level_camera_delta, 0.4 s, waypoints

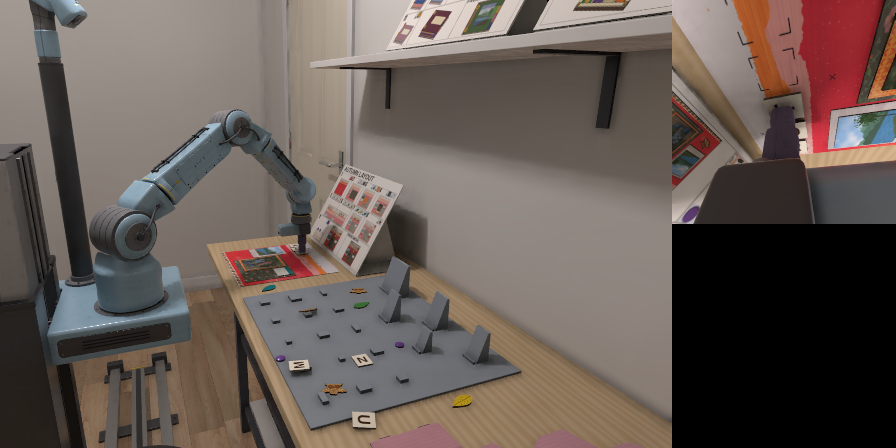R -112 520 1510, 0 100 -1, -92 0 -39, 0. Base. Camera 541, 0 28 96, 100 0 0

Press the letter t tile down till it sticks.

R499506500500500500500
